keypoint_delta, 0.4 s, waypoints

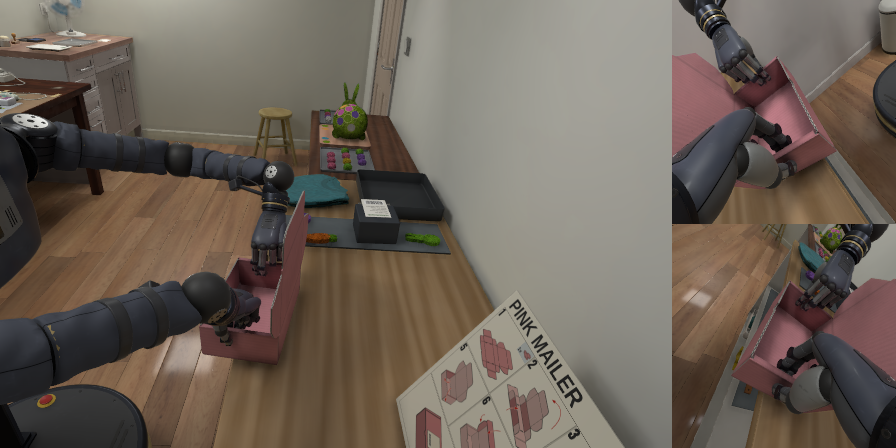R -151 589 576, 1 100 5, 15 -5 99, 5, tips 15 36 124, 23 55 125, 7 56 125, -10 40 63, -21 39 56. L -126 590 798, 0 100 -5, 8 5 100, 8, tips 15 -34 125, 24 -56 126, 7 -57 126, -10 -40 66, -21 -39 60. Base. Camera 1428, 4 50 87, 100 -8 0

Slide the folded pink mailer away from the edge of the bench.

R500500500501499505499500495t501511496i499493498m499495497r500500497l500500497 L501500500497500493498500508t501486495i498507497m499507497r500500497l501500497 B500500500
